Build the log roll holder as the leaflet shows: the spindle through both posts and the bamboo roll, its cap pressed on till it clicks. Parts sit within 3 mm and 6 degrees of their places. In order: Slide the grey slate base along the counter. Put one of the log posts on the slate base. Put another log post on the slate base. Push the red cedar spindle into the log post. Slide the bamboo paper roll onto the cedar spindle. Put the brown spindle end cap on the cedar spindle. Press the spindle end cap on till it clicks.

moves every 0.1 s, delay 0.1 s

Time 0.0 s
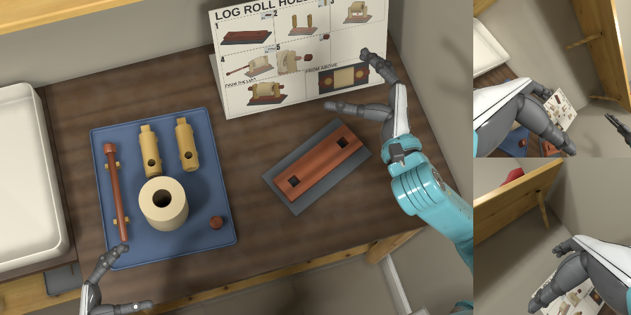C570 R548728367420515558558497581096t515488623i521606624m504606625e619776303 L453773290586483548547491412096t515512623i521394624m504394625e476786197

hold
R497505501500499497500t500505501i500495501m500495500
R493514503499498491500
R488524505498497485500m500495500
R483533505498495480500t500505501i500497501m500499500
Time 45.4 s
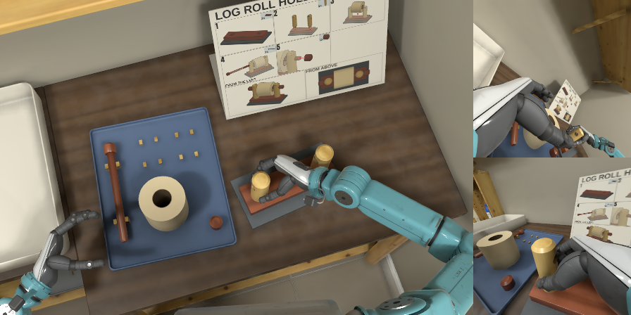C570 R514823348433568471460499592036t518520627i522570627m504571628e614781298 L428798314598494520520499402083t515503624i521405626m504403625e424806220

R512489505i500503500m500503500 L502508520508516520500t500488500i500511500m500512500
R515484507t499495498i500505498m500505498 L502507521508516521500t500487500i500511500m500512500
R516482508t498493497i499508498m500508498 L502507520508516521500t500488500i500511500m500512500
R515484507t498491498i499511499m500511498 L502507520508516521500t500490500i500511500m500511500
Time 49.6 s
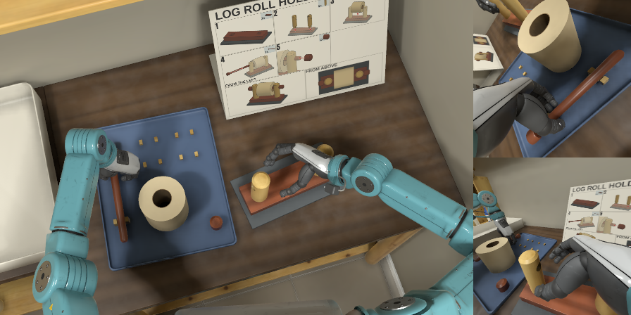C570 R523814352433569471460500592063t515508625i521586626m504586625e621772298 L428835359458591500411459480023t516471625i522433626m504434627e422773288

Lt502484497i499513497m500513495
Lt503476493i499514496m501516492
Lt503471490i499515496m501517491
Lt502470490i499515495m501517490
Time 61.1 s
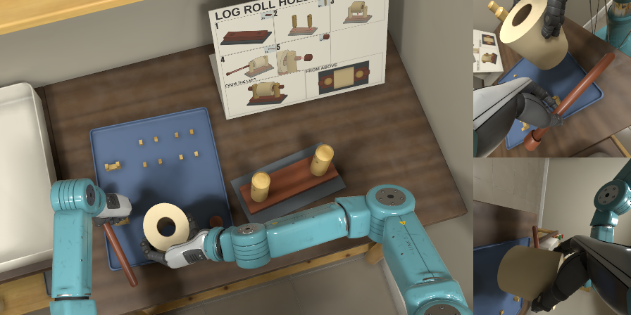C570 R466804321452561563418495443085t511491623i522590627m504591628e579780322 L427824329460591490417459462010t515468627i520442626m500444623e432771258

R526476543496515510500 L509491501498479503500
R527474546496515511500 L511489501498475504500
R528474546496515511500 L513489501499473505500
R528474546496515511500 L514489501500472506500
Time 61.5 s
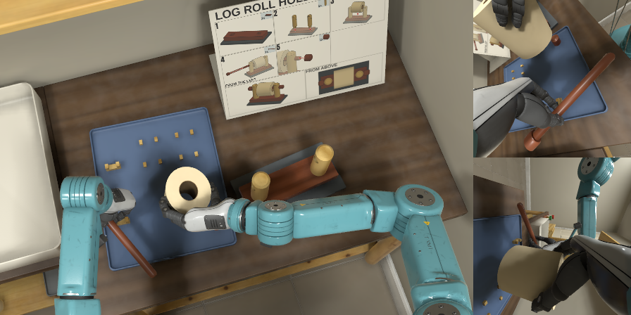C570 R476795337457559569410481460085t511491623i522590627m504591628e589780321 L430821329461589477432455442010t515468627i520442626m500444623e433772258

R527475546496516511500 L515489500502472507500
R526475545496515510500 L515489499504473508500
R523477539497513509500 L516490498506474510500
R520481533498512508500 L518489499509475511500e501503498
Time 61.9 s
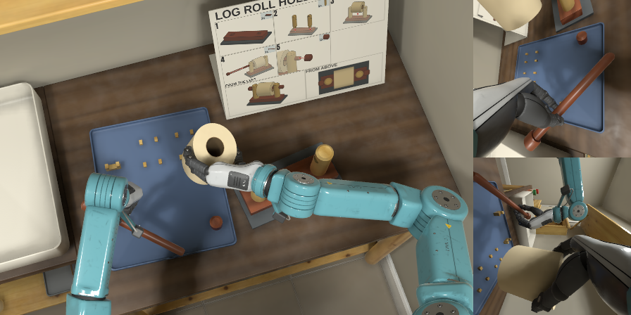C570 R488784357464557574408465482085t511491623i522590627m504591628e598779320 L437816328464586464466452419010t515469627i520442626m500444623e435774258

R515486525498509506500 L520489498513477512500e498503497
R511490518499506504500 L519490497516479512500e497502496
R505494509 L520492496518482511500e499506494
R501498503500501500500 L521491496521486511500e502511493
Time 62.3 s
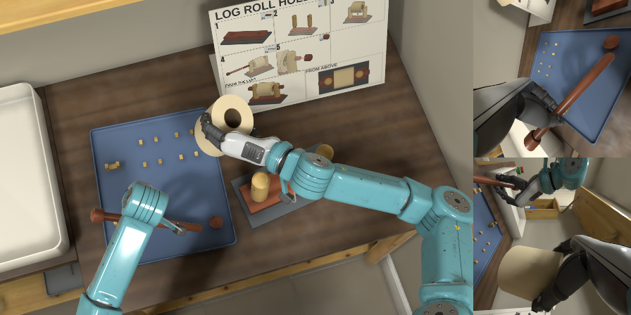C570 R495778368468556576410456496085t511491623i522590627m504591628e601778320 L445812328461586467503466406010t516469627i520442626m500444623e435776257

R500500500500501500500 L521493495524489509500e503516489
L519494495526491507500e505520484
L517495495527494504500e505522481
L517497495528496503500e502521479
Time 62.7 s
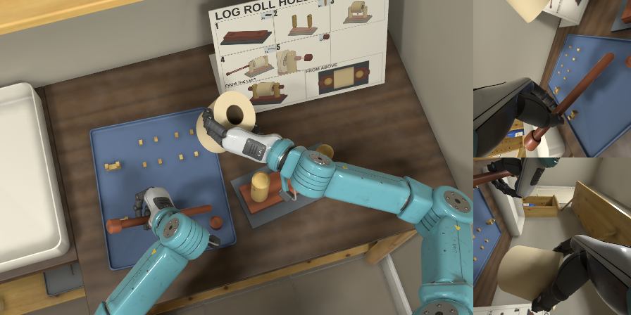C570 R496777369469556577411455497085t511491623i522590627m504591628e601778320 L453808327454588491523502403010t516469627i520442626m500444623e436782252

L515499495529498501500e499518477
R500499500 L514499495529500499500
L512500494528501497500
L512502495527502495500
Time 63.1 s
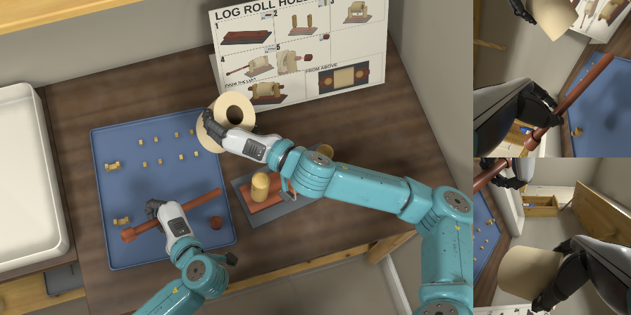C570 R496777369469556577411455497085t511491623i522590627m504591628e601778320 L460807326453584527527542413010t516469627i520442626m500444623e436790242

L511505496524502495500
L511508498520502495500
L511512502513502497500
L511516504e508504500
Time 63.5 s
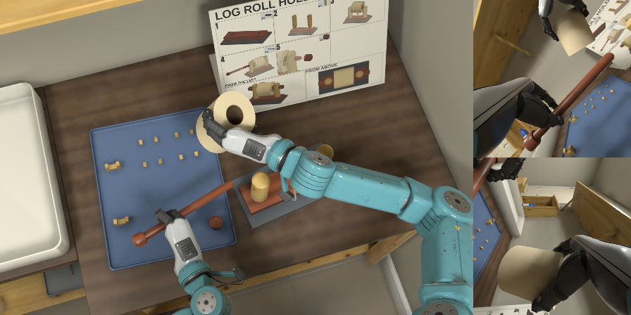C570 R496777369469556577411455497085t511491623i522590627m504591628e601778320 L465808325460573556529568432010t516469627i520442626m500444623e437796232

L508511503
L503504501500500500500
hold
hold
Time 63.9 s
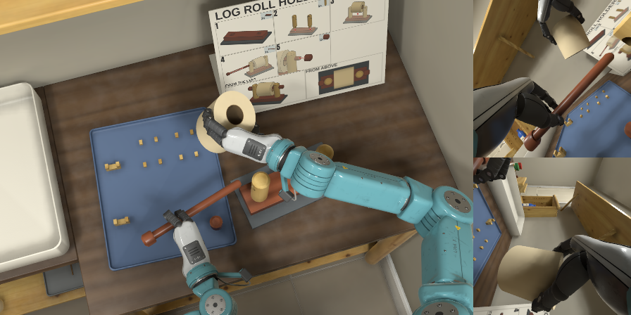C570 R496777369469556577411455497085t511491623i522590627m504591628e601778320 L469813326462570560529571435010t516469627i520442626m500444623e439797232

hold
hold
R504496499495502501500
R508492499489504502500
R513488499483507504500
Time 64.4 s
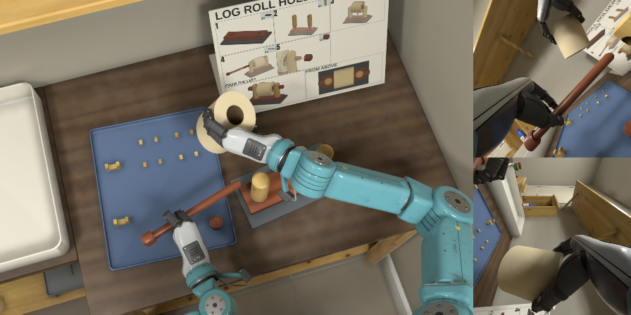C570 R496777369470558575411455499085t511491623i522590627m504591628e601778320 L468813326462570560529571435010t516469627i520442626m500444623e439797232

R517487498479509505500
R519489498477510505500
R520492498476511505500
R520495498475511505500
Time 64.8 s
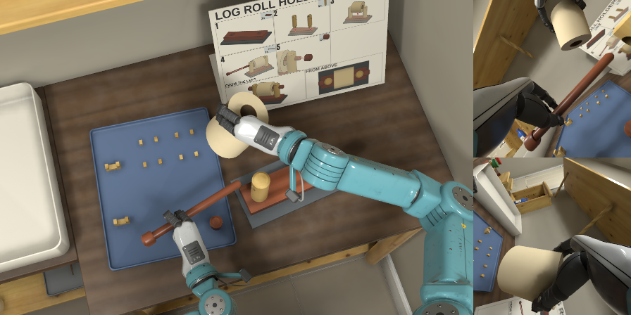C570 R503773368473576559415452524085t511491623i522590627m504591628e602775322 L468813326462570560529571435010t516469627i520442626m500444623e439797232

R520497499475511506500
R520499499475511506500
R520502499475511505500e509493501
R520504499475511505500
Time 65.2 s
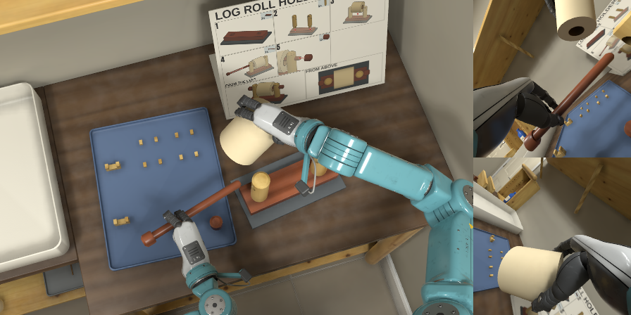C570 R512772366473591532426460554085t510491623i522590627m504591628e605772322 L468813326462570560529571435010t516469627i520442626m500444623e439797232

R521505499475511506500
R521507499475511506500
R521509500476511505500
R521511500476510505500
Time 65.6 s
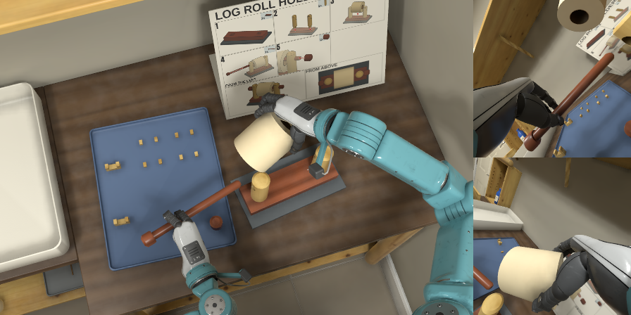C570 R520774364468595501440478577085t510491623i522590627m504591628e609771321 L468813326462570560529571435010t516469627i520442626m500444623e439797232

R521513499475510506500
R521516499475511506500
R521518499476511505500
R519519498479509504500
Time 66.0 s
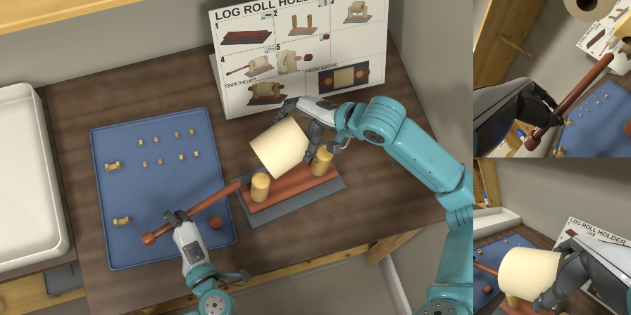C570 R529780362458587473454504588085t510491623i522590627m504591628e615772317 L468813326462570560529571435010t516469627i520442626m500444623e439797232

R516518498482508503500
R512515499486506503500
R508512500490504502500
R504507500495502501500
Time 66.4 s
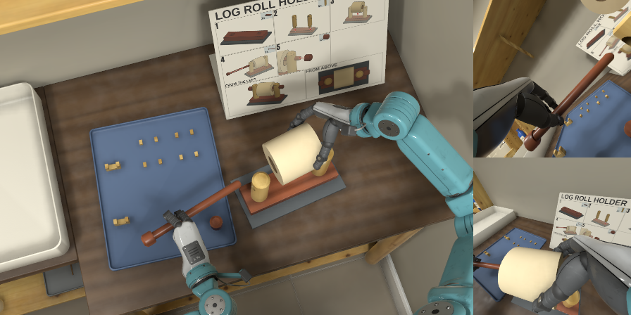C570 R536787361448573456464528589085t510491623i522590627m503591628e619774313 L468813326462570560529571435010t516469627i520442626m500444623e439797232

hold
hold
hold
hold
R501506499499502502500 L501499502500504500500
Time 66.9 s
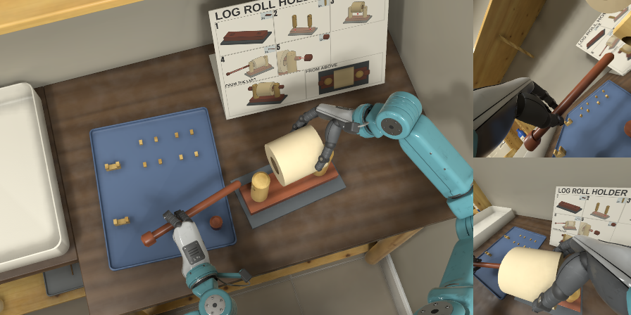C570 R537789361447572455465530589085t510491623i522590627m503591628e619774313 L468813326462570560529571435010t516469627i520442626m500444623e439797232

R502513498498503504500 L503499503500508500500
R501519498 L504499504500509501500
R500523499 L504499504500508501500
R500526500 L505499504500506500500
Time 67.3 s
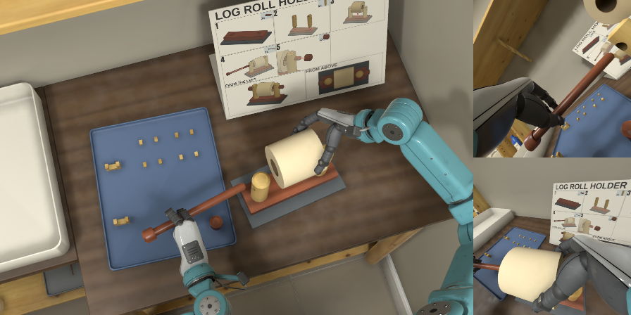C570 R537795360443569455466530589085t510491623i522590627m503591628e621777309 L470812328467570563521571433010t516469627i520442626m500444623e435796231

R500526500 L508499503500503500500
R500525500 L508500503
R500525500 L507500503
R500523500 L506500503
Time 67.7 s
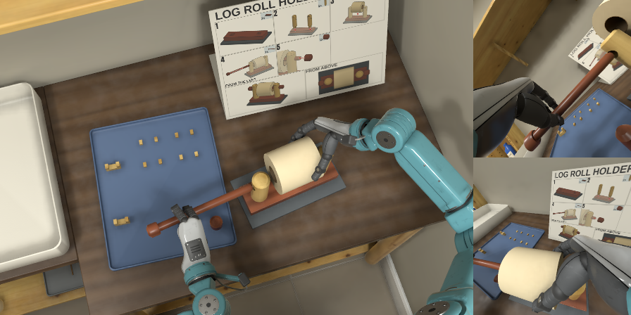C570 R537805360443569455466531589085t510491623i522590627m503591628e620780307 L473812329470570564519571432010t516469627i520442626m500444623e436796232

R500520500 L506500503
R501511500 L504500502
R500504500
hold
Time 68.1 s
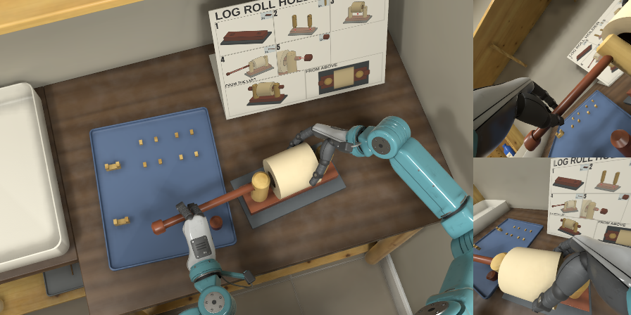C570 R537813360443569455466531589085t510491623i522590627m503591628e619783305 L475812330470570564519571432010t516469627i520442626m500444623e438796234

R500499500
hold
hold
hold
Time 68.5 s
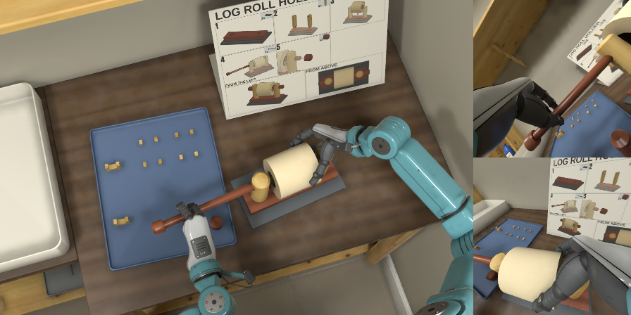C570 R537813360443569455466530589085t510491623i522590627m503591628e619783305 L475812330470570564519571432010t516469627i520442626m500444623e438796234

L507500503e503499507
L515500506
L521499509500500501500
L523499510
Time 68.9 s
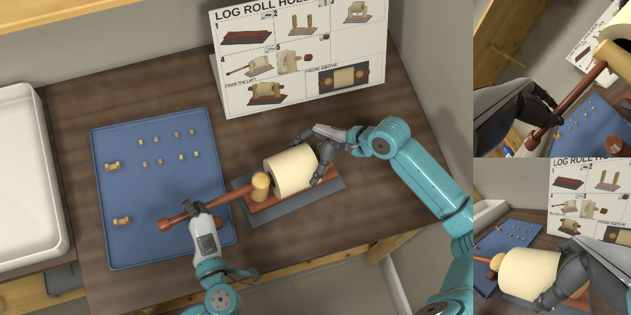C570 R537813360443569455466531589085t510491623i522590627m503591628e619783305 L479812332470570564519571432010t516469627i520442626m500444623e440796236

L524500511
L525500511
L525500511e521499515
R500500500 L525500511
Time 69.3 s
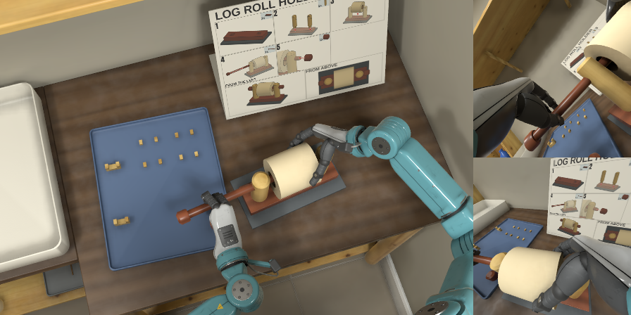C570 R537813360444569455466530589085t510491623i522590627m503591628e619783305 L490812337469570564518571432010t516469627i520442626m500444623e450798242

L525499512
L525500511
L523500510e517493515
L520500509e512489518
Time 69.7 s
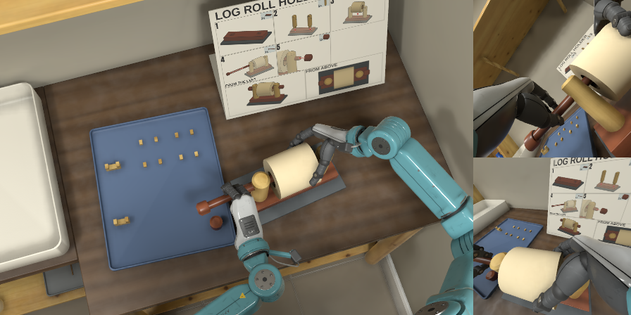C570 R537813360443569455466530589085t510491623i522590627m503591628e619783305 L500812341469570564518571432010t516469627i520442626m501444623e460797248

L512499506e506492512
Le502497503
hold
hold
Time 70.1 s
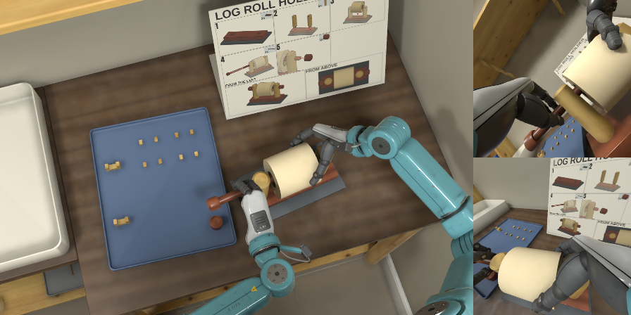C570 R537813360443569455466530589085t510491623i522590627m503591628e619783305 L504812343469570564518571432010t516469627i520442626m501444623e464794253

hold
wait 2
L500501499t498493498i500508497m502507496
L501502498t501500500i500501500m500501500e497498503
L500502498t500501500i500499500m500499500
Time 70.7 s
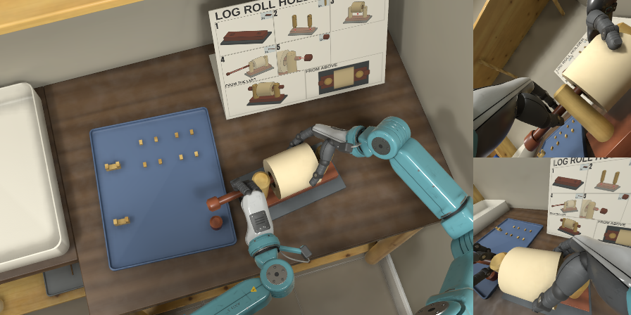C570 R537813360443569455466530589085t510491623i522590627m503591628e619783305 L504812343469570564518571432011t516470627i520443626m501444623e464794252

Li500498500m500498500
Lt499501500i500498500m500497500
Lt500502500i500497500m499497500
Lt499507498i500492499m500490501
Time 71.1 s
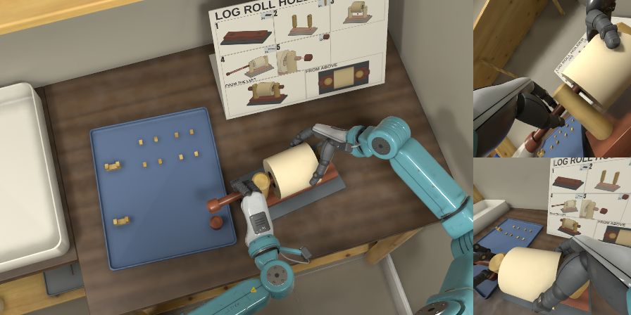C570 R537813360443569455466530589085t510491623i522590627m503591628e619783305 L504813343469570564518571432016t516472627i520439626m500441623e463793253

L499500499500501499500t500509498i500488499m501485502
L490500495501501497500t500511498i501485500m501482502
L478500490502502495500t500509499m502486501
L469500486503503492500t500505499m503493500
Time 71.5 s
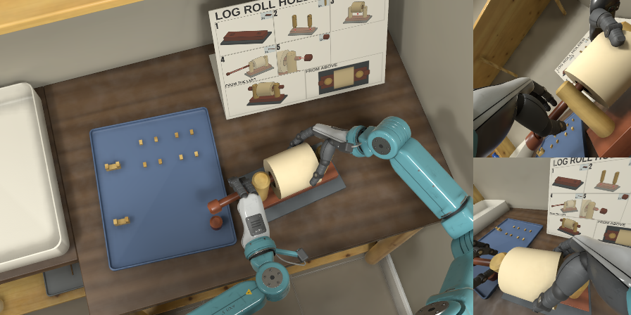C570 R537813360443569455466530589085t510491623i522590627m503591628e619783305 L502813341472570565519571432040t516481625i521426626m501425625e460794252

L465500483504503491500m503499500e459501477
L464500482504503491500m502502501e458497475
L465501483504503491500m501502500
L473505483503503493500m500501500
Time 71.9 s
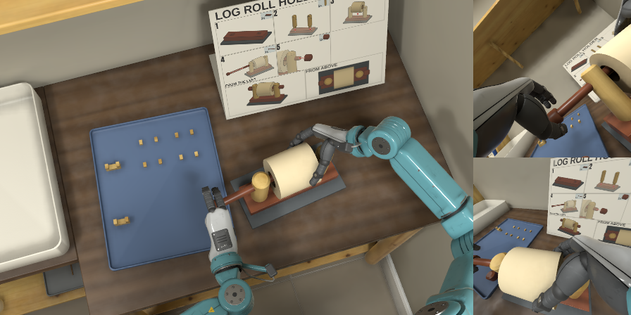C570 R537813360443569455466530589085t510491623i522590627m503591628e619783305 L487813335485570570525571435046t515484624i521423626m504422625e443794242

L483509483502502495500
L494512485
L502513488
L504509493
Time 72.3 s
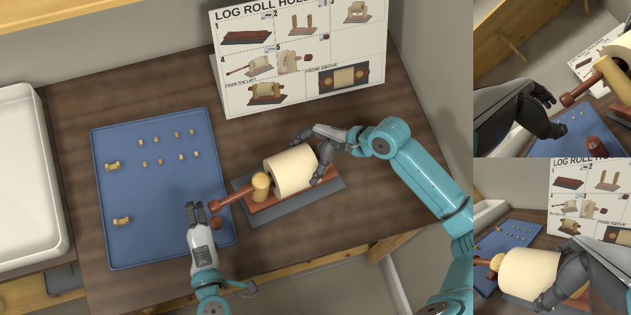C570 R537813360443569455466530589085t510491623i522590627m503591628e619783305 L482817327491569572528571436046t516484624i521423626m504423625e435795232

L501504498
L500501500
hold
hold
L505500500
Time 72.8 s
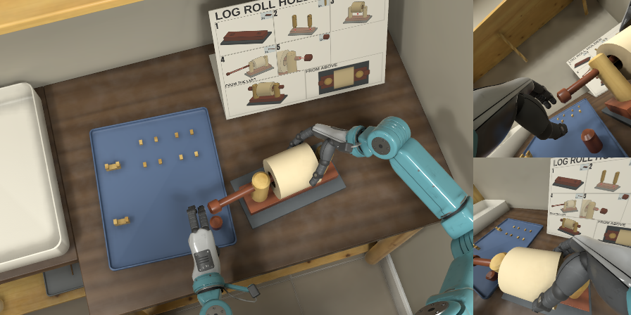C570 R537813360443569455466530589085t510491623i522590627m503591628e619783305 L482818327490569572528571436046t516484624i521423626m504423625e436796231

L509500500
L509500501
L507500504e504500507
L506500505
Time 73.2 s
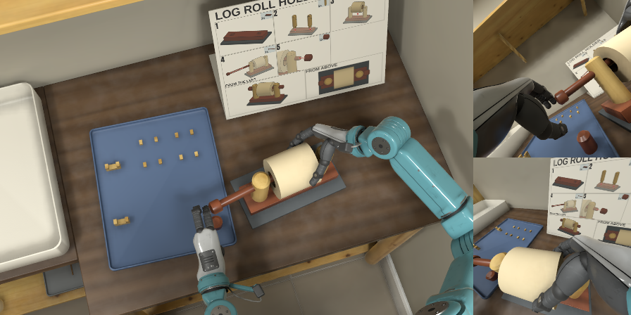C570 R537813360443569455466530589085t510491623i522590627m503591628e619783305 L485818327490569572528571436046t516484624i521423626m504423625e438797232

L506500505
L506500505
L506500505
L507500504
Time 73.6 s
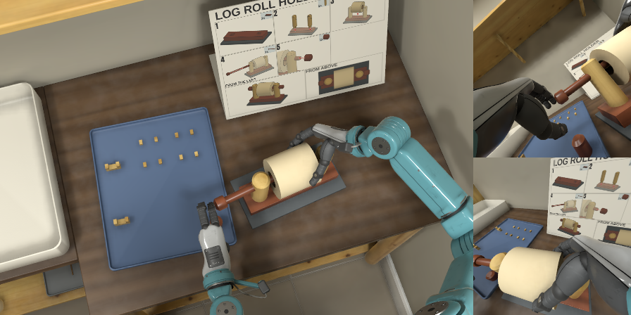C570 R537813360443569455466530589085t510491623i522590627m503591628e619783305 L488818329490569572528571436046t516484624i521423626m504423625e440797235

L507499503
L505500502
hold
L500500500
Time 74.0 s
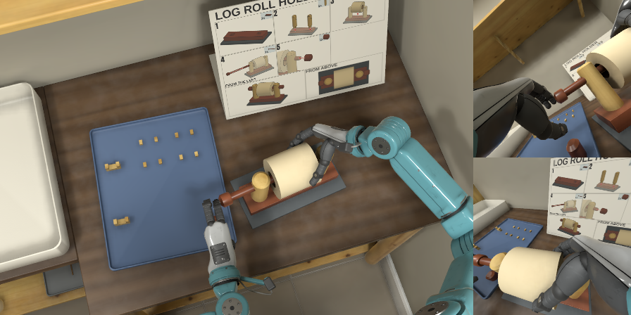C570 R537813360443569455466530589085t510491623i522590627m503591628e619783305 L490818330490569572528571436046t516484624i521423626m504423625e442797236

hold
hold
L507500503
L514500507
L518499508e515500512
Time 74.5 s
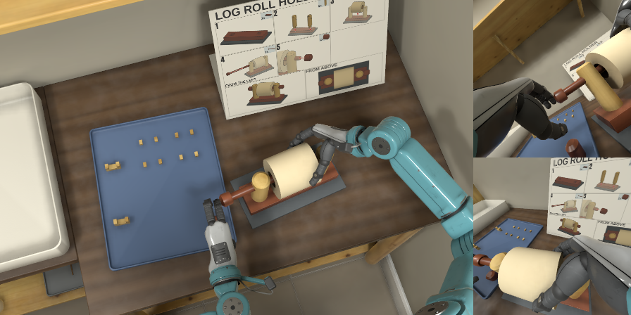C570 R537813360443569455466530589085t510491623i522590627m503591628e619783305 L491818331490569572528571436046t516484624i521423626m504423625e443798237

L518499508
R500502500 L518499508
R500504500 L516500507
R500503500 L510500505
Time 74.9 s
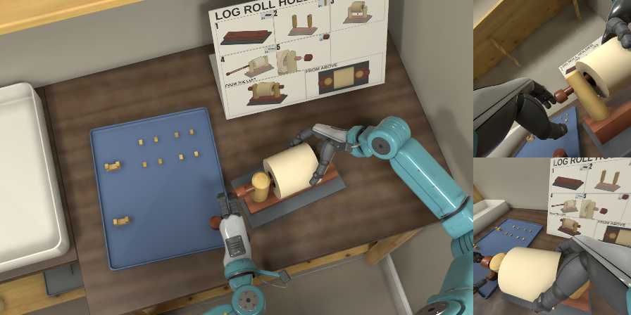C570 R537813360443569455466530589085t510491623i522590627m503591628e619783305 L499818334490569572528571436046t516484624i521423626m504423625e450798241

R500501500
hold
hold
hold
Rt498496499i500505500m500508500
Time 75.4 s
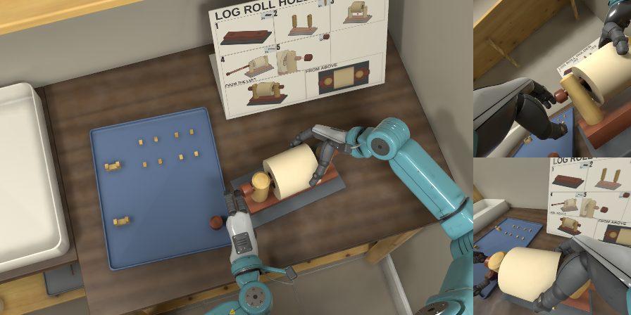C570 R537814360443569455466530589085t510491623i522590627m503591628e619783305 L501818336490569572528571436046t516484624i521423626m504423625e453798243

Rt497484494i501513498m500520498
Rt497483493i502520495m500521497
Rt498484492i502519494m500520496
Ri501519492m500518494
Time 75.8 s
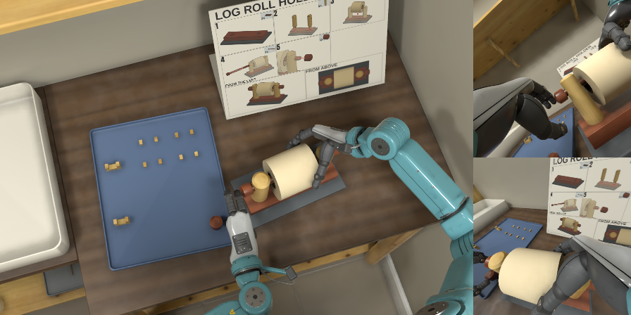C570 R537814360443569455466530589096t507479619i523602625m503607627e619783305 L501818336490569572528571436046t516484624i521423626m504423625e453798243

Rt501499499i500515493m501514495
Rt501503502m501510497
Rt501504503
Rm500501500
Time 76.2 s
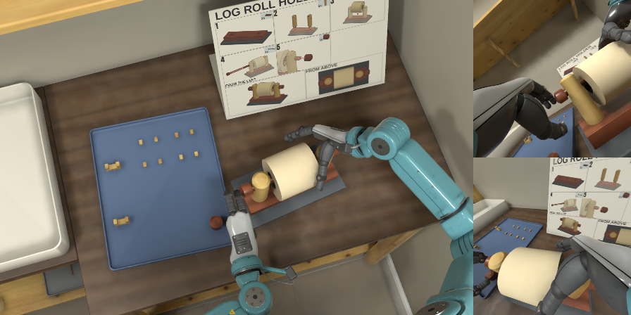C570 R537814360443569455466530589096t507473615i523622616m504625621e619783305 L501818336490569572528571436046t516484624i521423626m504423625e453798243

hold
Rt500498499
Rt500498499
hold
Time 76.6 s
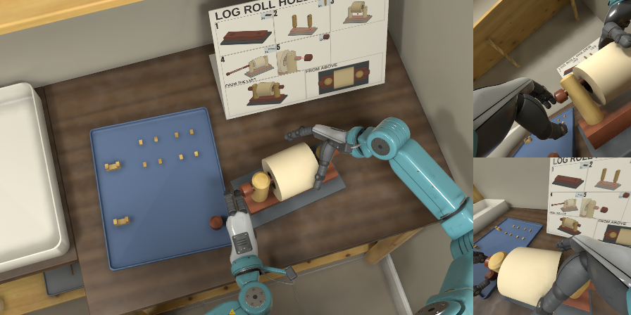C570 R537814360443569455466530589096t508477618i523623616m504626621e619783305 L501818336490569572528571436046t516484624i521423626m504423625e453798243

R501499501
R505494504
R510487509
R514483512
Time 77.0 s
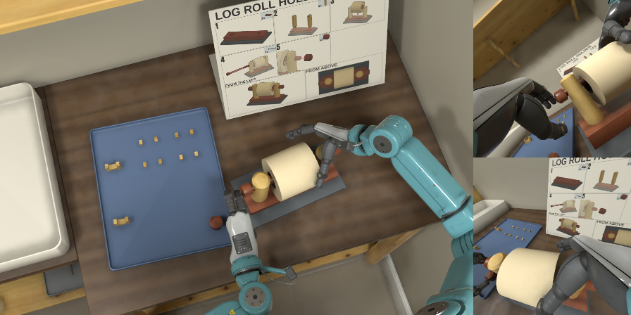C570 R539811362443569455466530589096t508476617i523623616m504626621e620782306 L501818336490569572528571436046t516484624i521423626m504423625e453798243

R516481512
R514483511
R510487508
R506493505
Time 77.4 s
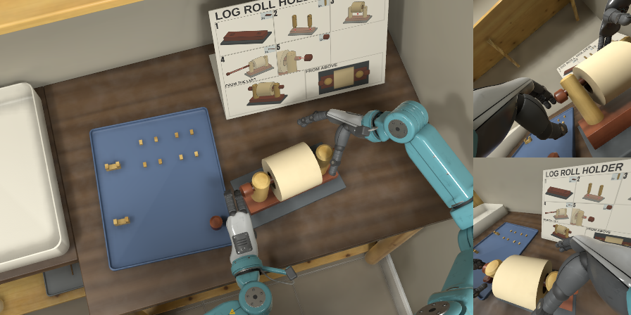C570 R545805366443569455466531589096t508476617i523623616m504626621e621778307 L501818336490569572528571436046t516484624i521423626m504423625e453798243

hold
R500500500
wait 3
Rt507514506i498485507m500477504 L491496497501499499500
Rt507520507i498475510m500472504 L481490496502498499500
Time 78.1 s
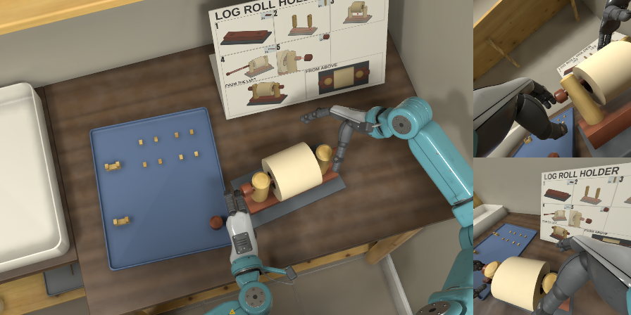C570 R546804367443569455466530589096t508476617i523623616m504626621e622777308 L501818336490569572528571436046t516484624i521423626m504423625e453798243

Rt506521506i498472508m500472503 L472478499505497499500e479494496
R498498499501500499500t502516503i499478504 L468467503507495499500e478491499
R492491495504498496500t501512500i500486500m500489500 L465460505509493499500e480491500
R485482489508495493500t500509500i500488500m500488500 L463457505510492499500e481491500
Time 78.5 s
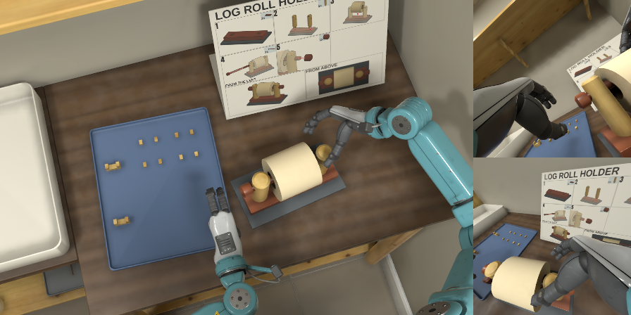C570 R545803367444569455466530589082t515498625i521594625m504596625e622777308 L491809335488564576532575442046t516484624i521423626m504423625e445796241

R475476482513492489500t500508499i500489500m500488500 L462456505510492499500e482490500
R468474477516490485500t500509500i500494500m500488500 L463456505509493499500e483489501
R464478474518488484500t500510500i500495500m500495500 L463457505509493499500e483488501
R462486473519488483500t500504500i500497500m500495500 L463457506510493499500e484487502
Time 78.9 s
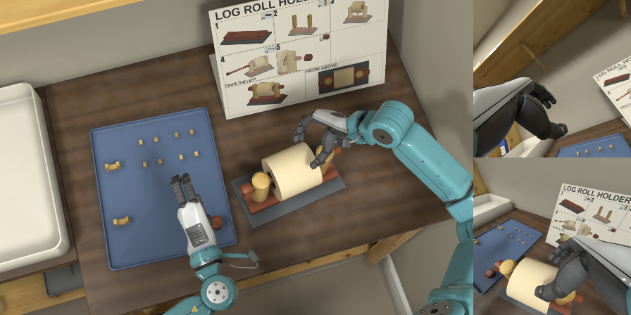C570 R536795360461584463461521590057t515509624i521580625m504582625e619774313 L474790338481553582540581457046t516484624i521423626m504423625e437792241

R462493472519488483500t500503500 L463457506510492499500e486487503
R462498472519488483500i500498500m500498500 L462456506510492499500e487487504
R462504472519488483500t501510499i500493499m500497499 L463456506510493498500e487486504
R462509472519488483500t500502500i500498500m500499500 L463457506510493498500e488485505
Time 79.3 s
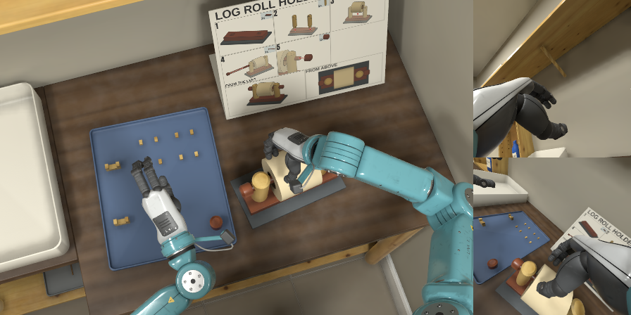C570 R521792349489598485448507585048t515515624i521577625m504578625e604774322 L458771341472542587545585473046t516484624i521423626m504423625e431786242

R463515472520488483500i500501500 L463457505510492499500e489485506
R463520471520488483500m500501500 L464458505509492499500e490485507
R463526471519488483500t500498500m500501500 L468463505508494499500e492486506
R463532471519488483500i500501500 L473468505507495499500e494488506
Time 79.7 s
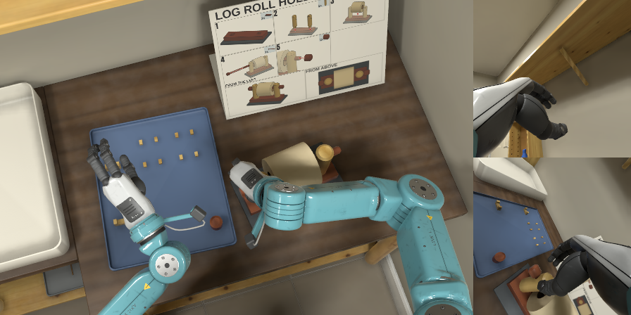C570 R506798339515598515435499576044t515517624i521576625m504577625e582776325 L442752343464530588549587491046t516484624i521423626m504423625e426779245

R464538472519488483500 L479475503506496499500e496490505
R466542473518488484500 L486482502504497500500
R471542477515489487500 L493491501
R477540481512491489500 L498497500501499500500
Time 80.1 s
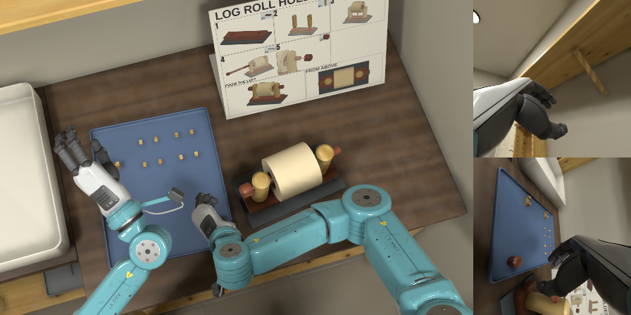C570 R491813328534583545422498563046t515516624i521577625m504577625e560779320 L432740345459523588551586501046t516484624i521423626m504423625e424775247

R483533486509494492500
R488525490506496495500
R494514495503498498500
R498505498
